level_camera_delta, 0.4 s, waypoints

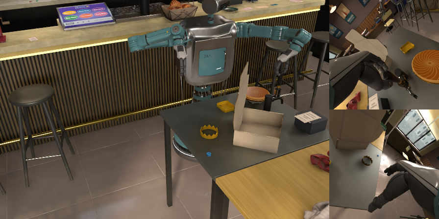R 80 727 1703, 0 100 0, 6 0 -100, 96, tips 15 -12 123, 21 106 124, 4 106 125. L 639 749 1672, 0 100 0, 88 0 47, 33, tips 15 -23 124, 24 -71 125, 6 -71 125. Base. Camera 997, -2 50 86, 100 3 0

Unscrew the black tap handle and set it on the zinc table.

R500500500 L500500500500500500490t501494500i500504500m500504500 B500500500
